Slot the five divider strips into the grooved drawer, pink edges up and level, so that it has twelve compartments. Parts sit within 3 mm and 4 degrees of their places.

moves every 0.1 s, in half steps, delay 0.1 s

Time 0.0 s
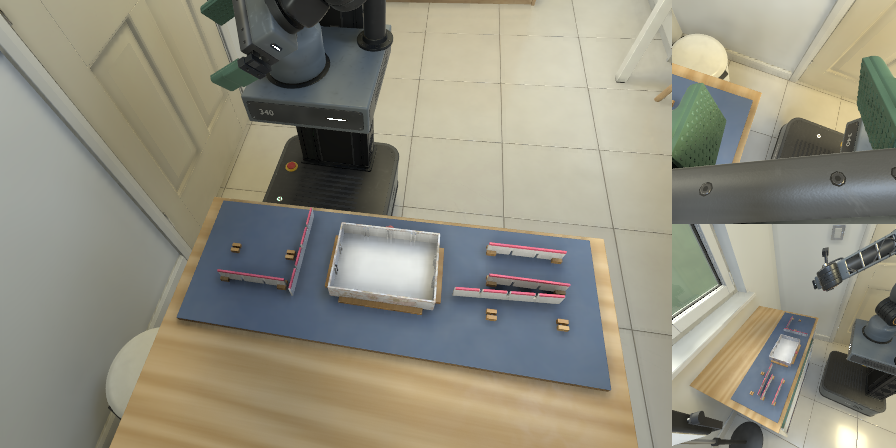C557 R450581377412547504484463591094e466534451

hold
B505500500
B516500500
B526500500
B527500500
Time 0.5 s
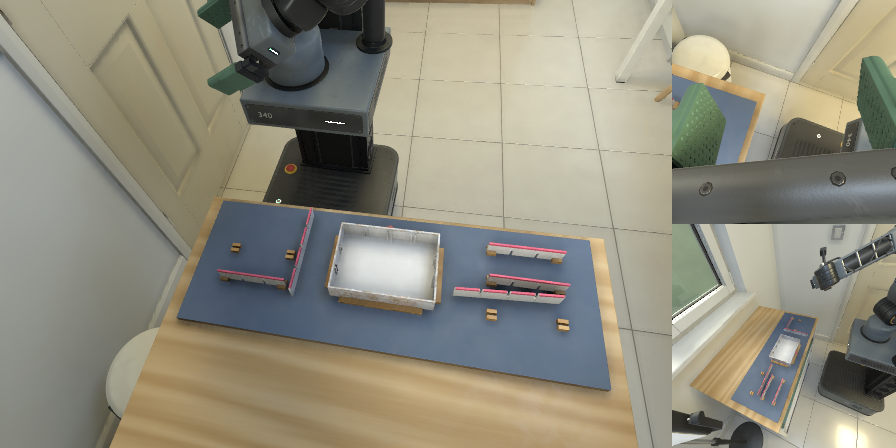C557 R449581373412547504484463591094e465534448

B516500500
hold
hold
hold
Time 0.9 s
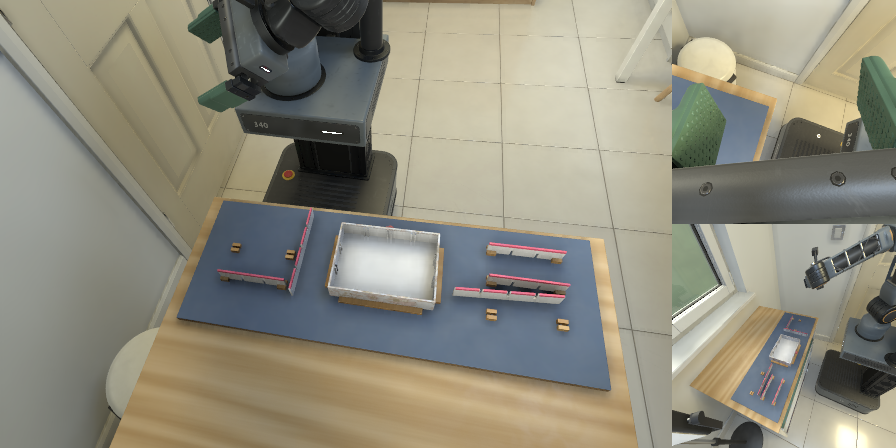C557 R448581367412547504484463591094e463534441

hold
hold
R509514488501494503460
R518526470500486504460
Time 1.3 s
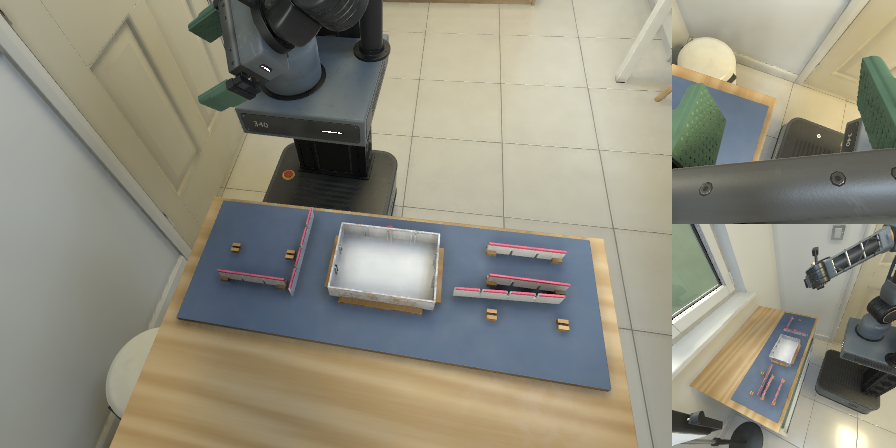C557 R448582366411546503483462591094e464534440

R530528451490470503460
R536524439477452500500
R540524434473442498460
R543530433474440494465
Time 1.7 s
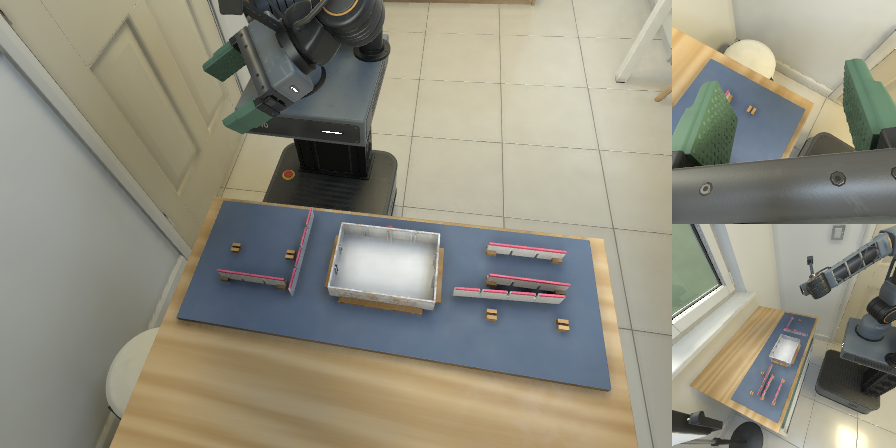C557 R456588354415543470456473586066e465534440

R542548435480438490500
R541568445490434487500
R536588456500434483500
R531600465508438479500
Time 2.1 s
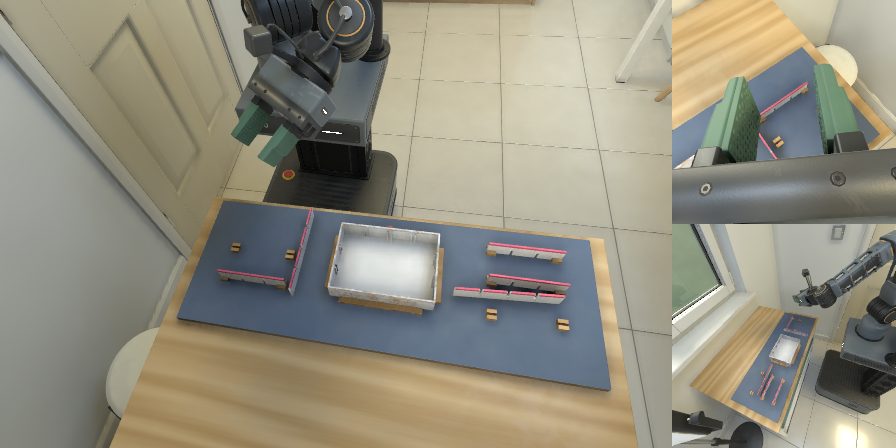C557 R463600342438544435423485562041e464534441

R528608472517442472500
R526610482525448469500
R518594492525464475500
R510574495522478483500
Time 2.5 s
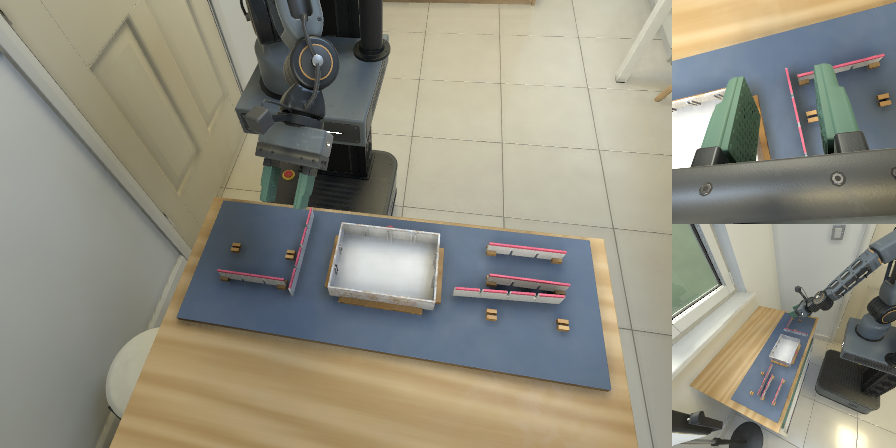C557 R469622337477562425404497526040e464535437

R506550496514488491500
R503528499508496497500
R502512501
R500504500
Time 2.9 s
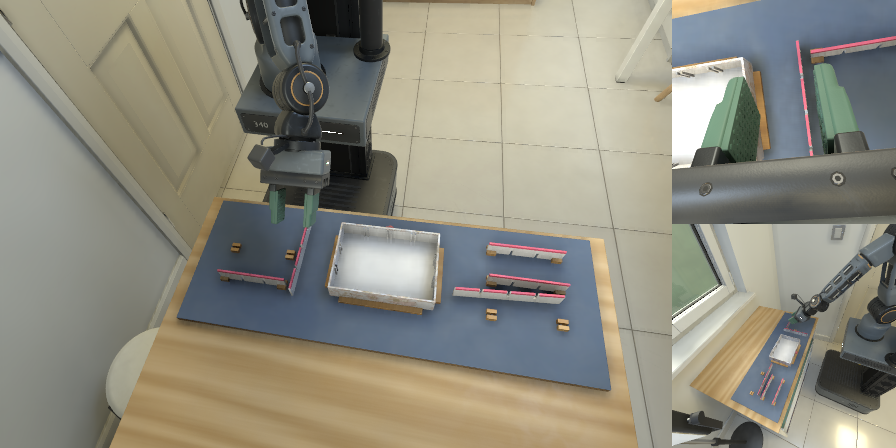C557 R470632337486570430402500519040e464537430

hold
hold
R497514501500500500477
R492532503
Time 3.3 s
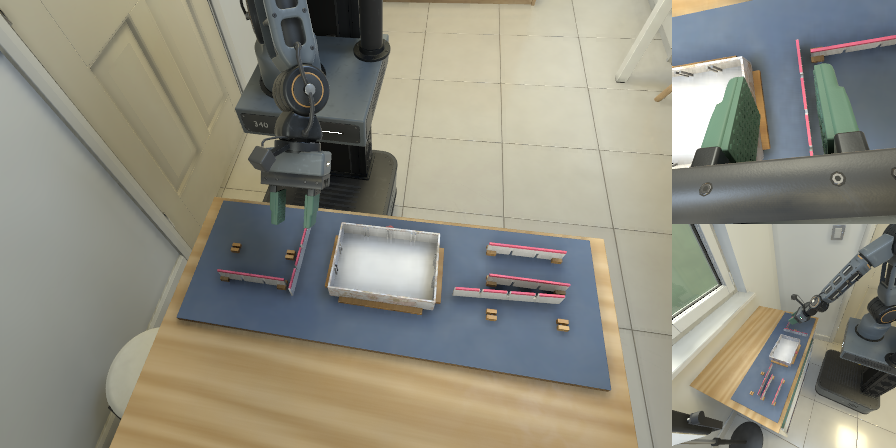C557 R470632336486570430402500519040e464537430

R490556505
R489574506
R493584506
R497582503
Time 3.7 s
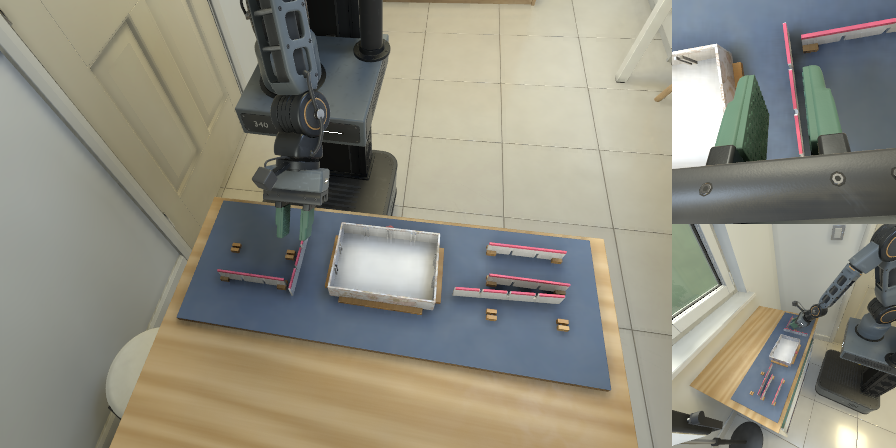C557 R468648338486570430402500519018e466542418

R499566502
R500544500
R500520500
R500506500
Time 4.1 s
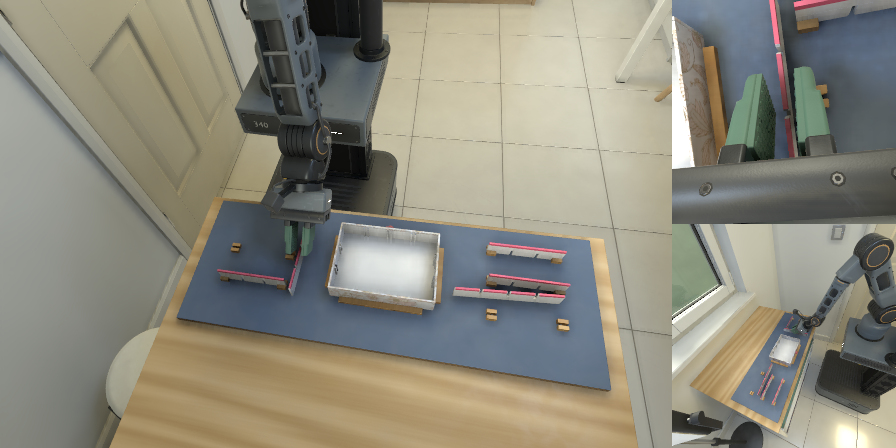C557 R468658338486570430402500519017e468547409

hold
R500500500500500500483
hold
hold
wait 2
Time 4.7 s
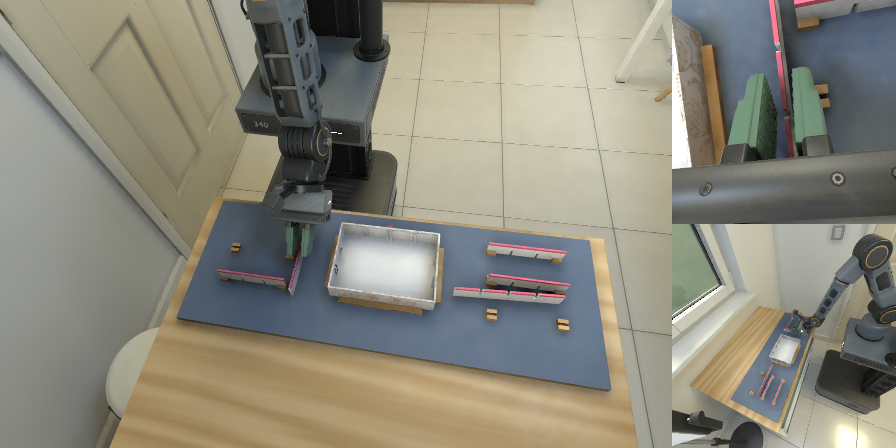C557 R468658338486570430402500519011e468547409

hold
hold
hold
R500482500
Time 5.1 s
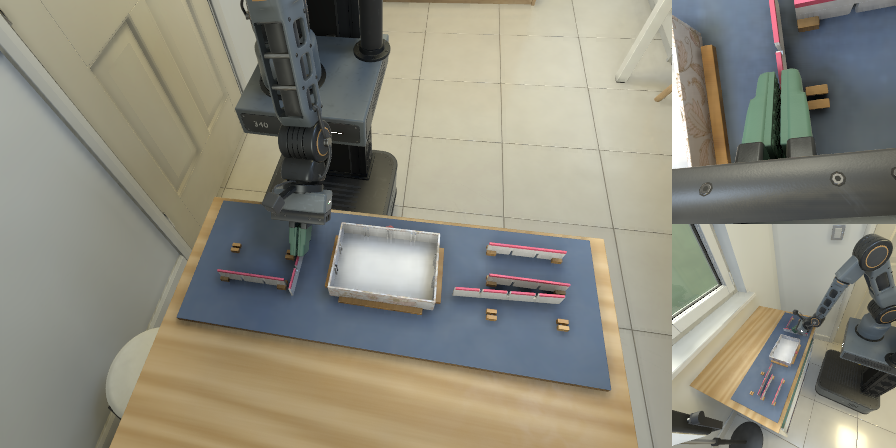C557 R468658338486570430402500519002e468547409

R500458500
R506430500502494501500
R516416498503484503500
R534430496509466505500
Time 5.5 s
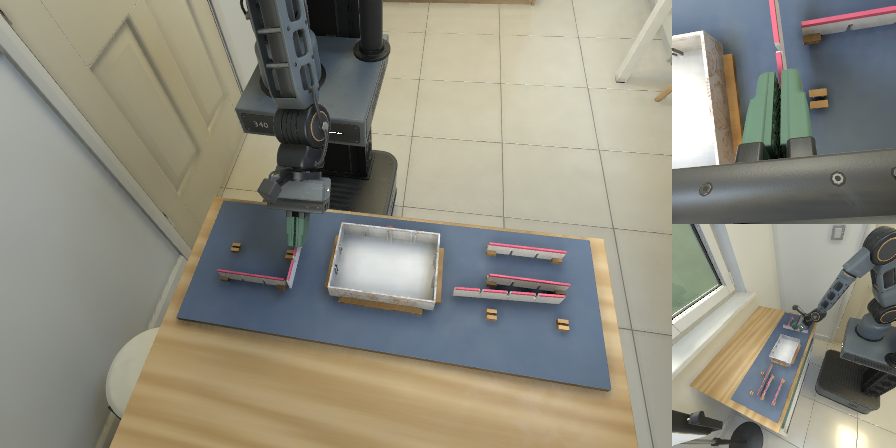C557 R469645338489570430401499514002e465540420

R548452493519450507500
R557470492521442508500
R560478493518438505500
R560484493515438501500
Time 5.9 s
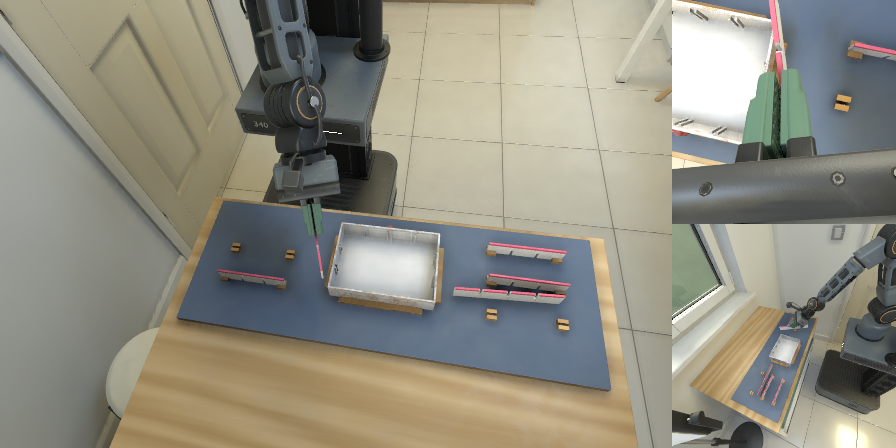C557 R481637336513579440404495473002e464538425

R559488493511436500500
R559492493506434496500
R558496494503436493500
R558498494500436489500
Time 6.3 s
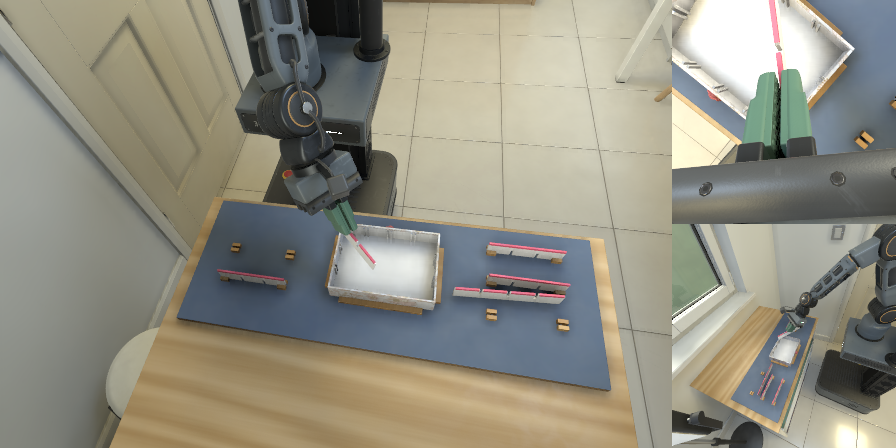C557 R493635335537581455424499436002e464539422

R555500496496436488500
R553502497493440484500
R551504496493444484500
R546506496492454486500
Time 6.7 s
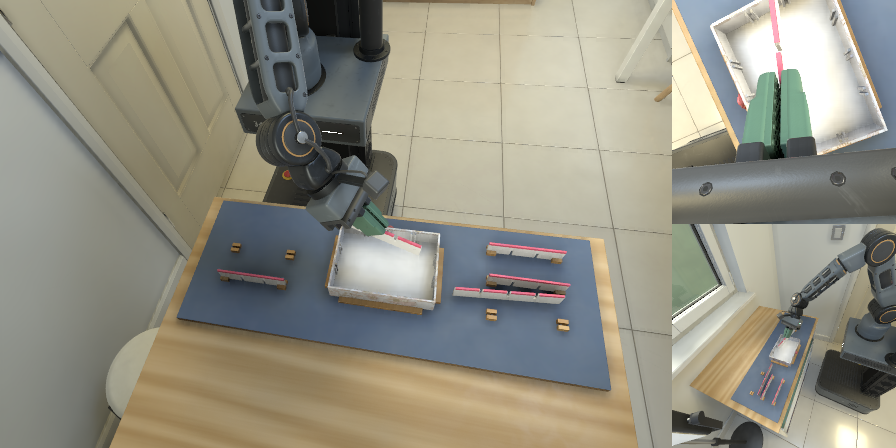C557 R506635333563574478465502406002e465546410

R537506497494468489500
R527506497496482494500
R516504498499492497500
hold
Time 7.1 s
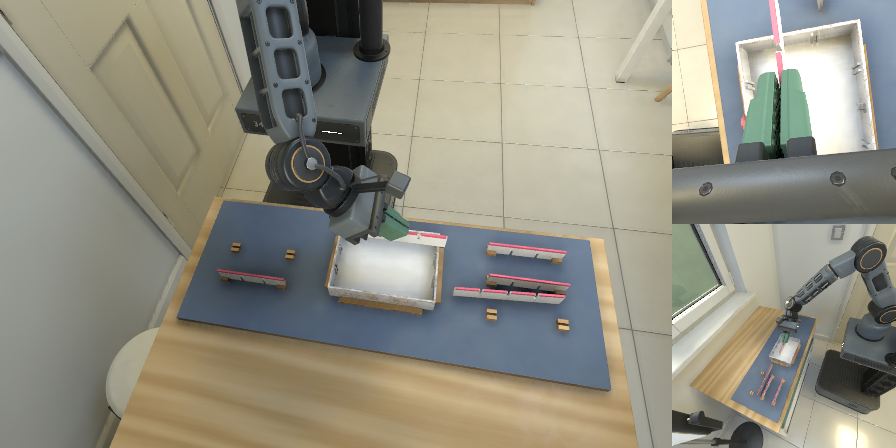C557 R513636333570570487481500402002e467549405

hold
R500500500
hold
R499504502
R493518508500500504500
R488534515502500511500
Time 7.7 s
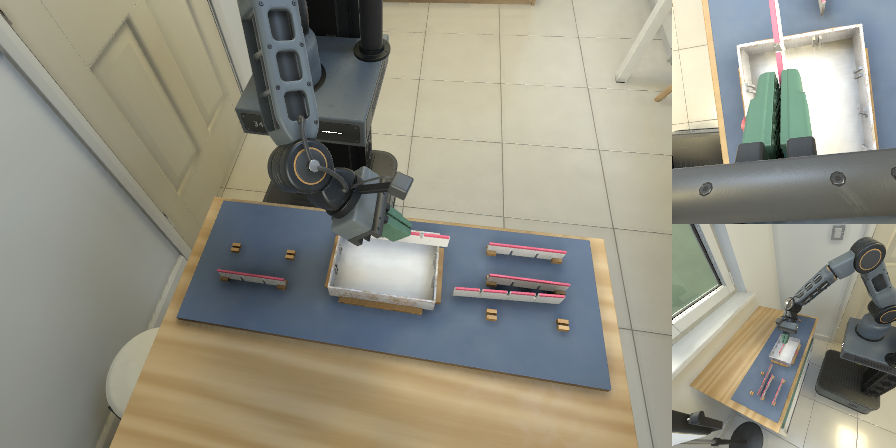C557 R513637333570570487481500402002e467549405

R488546515503500514500
R491550512503502514500
R496538505501502509500
R499522502
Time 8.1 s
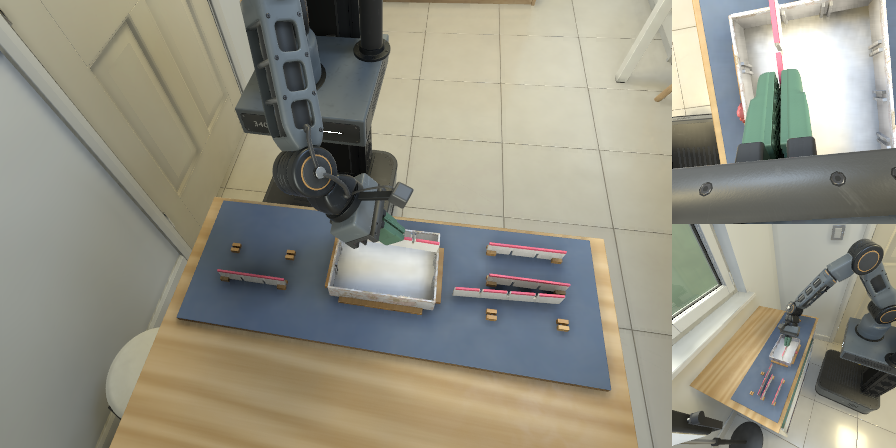C557 R510647336563577488481500402002e468551403

R500512500
R500508500
R503502499
R505500498
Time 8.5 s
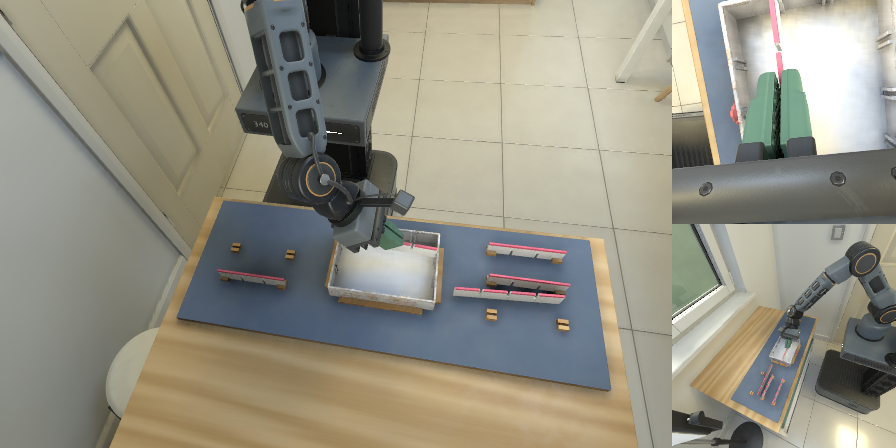C557 R510649336562577487480500402002e468552402

R504502500501500498500
R500504500500500496500
R498504499498500495500
R498506499498500495500
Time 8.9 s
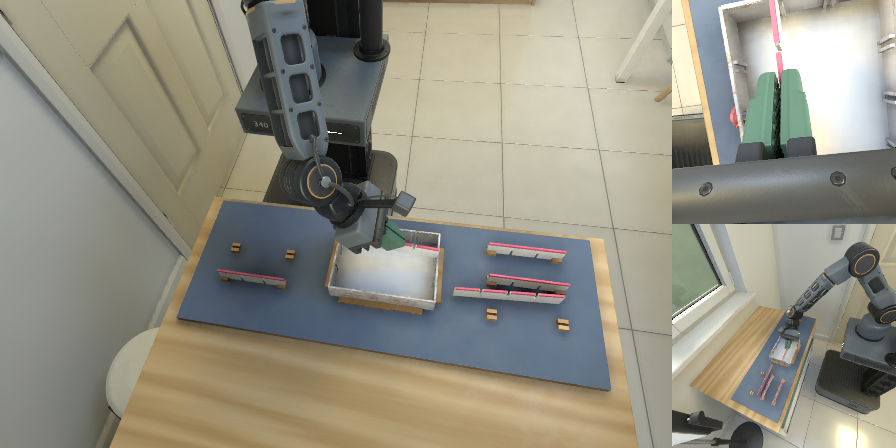C557 R511650336564576487480500402002e468553401

R497510501
R499512502501500498500
hold
R500502500
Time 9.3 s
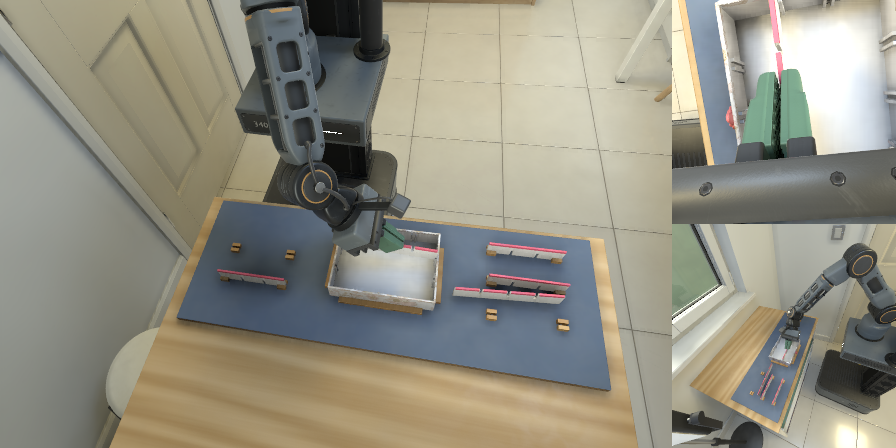C557 R511652336566574487481500402002e468554400

hold
hold
R500508500
R500518500
R500522500
